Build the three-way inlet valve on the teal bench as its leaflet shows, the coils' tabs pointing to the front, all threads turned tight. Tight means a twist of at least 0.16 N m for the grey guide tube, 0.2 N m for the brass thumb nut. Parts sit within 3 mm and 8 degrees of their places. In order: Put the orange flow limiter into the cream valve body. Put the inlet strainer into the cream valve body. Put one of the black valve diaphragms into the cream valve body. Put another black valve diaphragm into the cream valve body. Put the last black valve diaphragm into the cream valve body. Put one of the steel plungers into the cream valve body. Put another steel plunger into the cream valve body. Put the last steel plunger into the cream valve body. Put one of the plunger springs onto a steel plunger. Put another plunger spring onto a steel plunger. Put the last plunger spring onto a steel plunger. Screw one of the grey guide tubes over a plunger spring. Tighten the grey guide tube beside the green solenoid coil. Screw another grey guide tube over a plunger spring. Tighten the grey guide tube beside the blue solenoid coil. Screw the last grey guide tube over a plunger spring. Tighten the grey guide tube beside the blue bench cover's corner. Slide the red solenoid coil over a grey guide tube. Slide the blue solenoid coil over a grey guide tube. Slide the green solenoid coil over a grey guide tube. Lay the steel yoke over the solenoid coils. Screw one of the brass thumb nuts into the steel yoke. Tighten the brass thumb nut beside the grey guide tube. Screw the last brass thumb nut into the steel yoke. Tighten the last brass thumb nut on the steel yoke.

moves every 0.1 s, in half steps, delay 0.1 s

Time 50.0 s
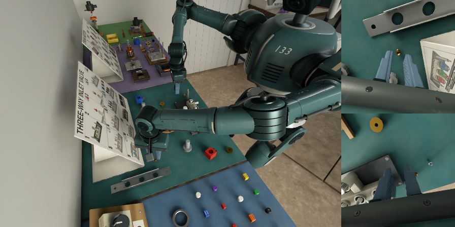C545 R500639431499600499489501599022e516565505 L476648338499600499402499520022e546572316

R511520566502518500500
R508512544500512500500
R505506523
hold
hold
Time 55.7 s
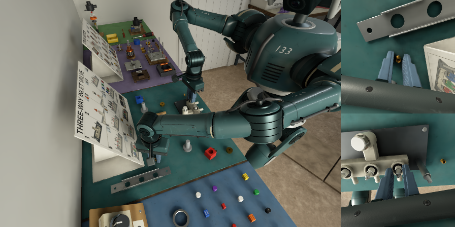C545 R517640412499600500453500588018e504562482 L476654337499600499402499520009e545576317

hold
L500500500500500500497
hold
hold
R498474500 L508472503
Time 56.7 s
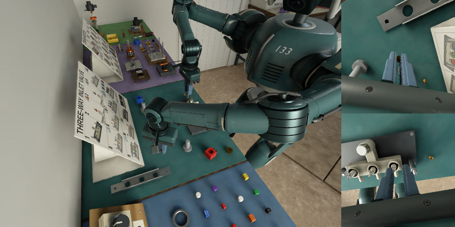C545 R509627416499600499468500595022e509558491 L488638342499600499411499545008e553560307

R402494565500562498500e525506550 L582470594500548498500
R413494577500566500500 L568488610500536498500
R435494592500572502500 L562498620500530498500
R459494605502576500500 L560500621500528498500
R478494602502572500500 L558500621500528500500
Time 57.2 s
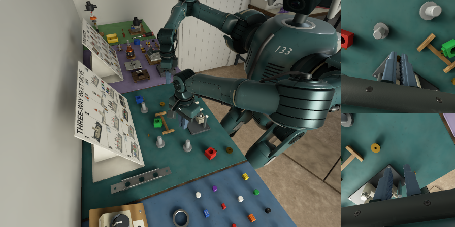C545 R488624436499600499527501596022e518561507 L507633369499600499434500575008e551554314

R490494589500562500500 L555500617500528500500
R497496566500544500500 L550500606500524500500
R498498542502528500500 L544500591500520498500e479494566
R497498520502514500500 L532500563500514498500
L519500541502510500500
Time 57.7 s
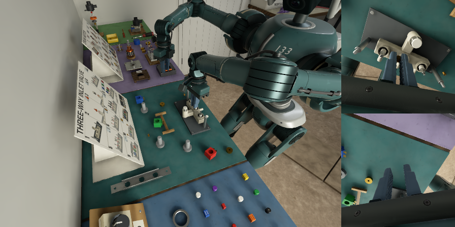C545 R485623453499600499565501576022e527566516 L520633396499600499451501587008e544552331

R500500500 L507500519
hold
hold
hold
L498508500
L498516500
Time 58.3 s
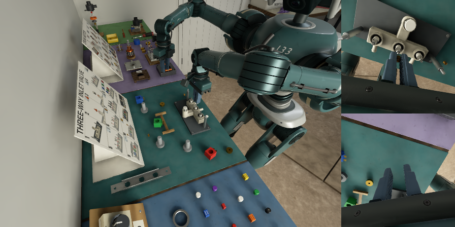C545 R485623454499600500565501576022e527566517 L521633400499600500454500589008e544553332

L500520500
L500520498
L500516500
L500512500
hold
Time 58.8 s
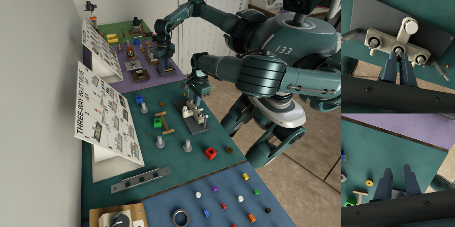C545 R485623454499600500565501576022e527566517 L521638400499600500454500589008e543555333

hold
L500502500500500500510
hold
hold
hold
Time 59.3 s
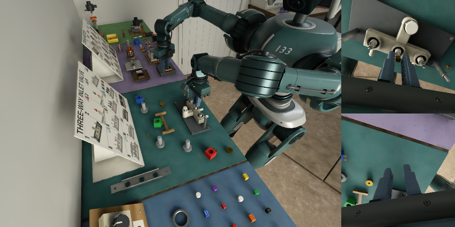C545 R485623454499600500565501576022e527566517 L521638400499600500454500589018e543555333

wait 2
R502502498 L500496498
R518512486 L500470498
R538526473 L501444492500496500500
R556538461e493496493 L502432468500478500500
R565544454 L507438438500454500516
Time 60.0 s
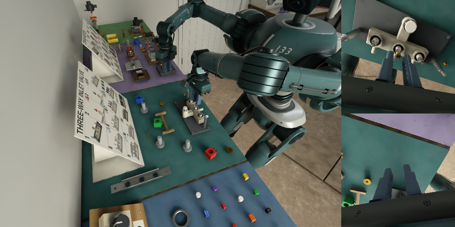C545 R490627450499600500565501576022e526566516 L521630399499600500451499587018e546550329

R569548451 L509460406500428498500e547458426
R569550451 L512484387500408498500e556462417
R561552456 L513498379498402500500
R552554463 L513502375498400500500
R534548476 L513502375500400500500
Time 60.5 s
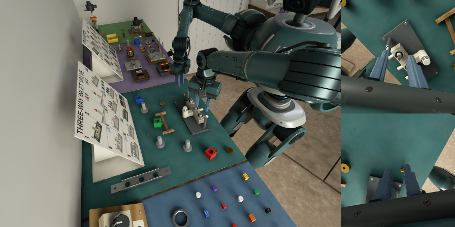C545 R507640438499600500565500576022e519566509 L524623372499600499406499533034e561542308

R516538490 L513502375500400498500e577490426
R506522499 L513500377498400498500
R502508500 L511500376498400500500
R500500500500500502500 L511500374498400500500e580526432
L512502372500400500500e581550428
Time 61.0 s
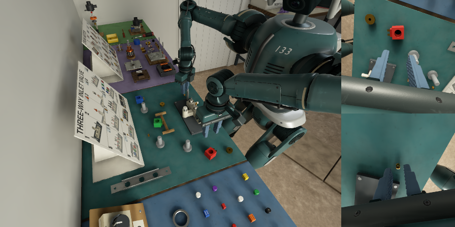C545 R511647436500600500565501576022e518568507 L527624339499600499416499446034e582543289

L512502372498400500500e577560436
L512502372498400500500e576554450
L511502378498404500500e568550463
L511500380498406500500e560542472
L508500396498418500500
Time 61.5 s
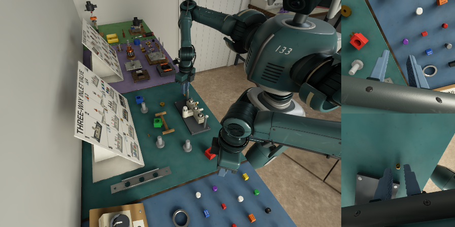C545 R511647436499600500565501576022e518568507 L531624306500600499489499401034e601557277

L507500418498436500500
L503500448498458500500
L502500470498478500500
L500500488500490500500
hold
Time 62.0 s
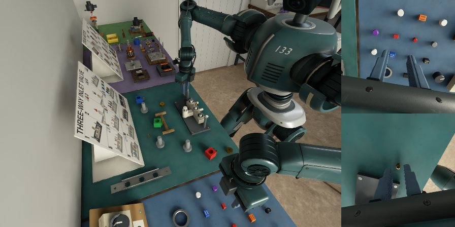C545 R511647436499600500565501576022e518568507 L532624290500600499532499405034e606559275

hold
hold
hold
R500514500500500500496
R500528500
R500532500 L500500500
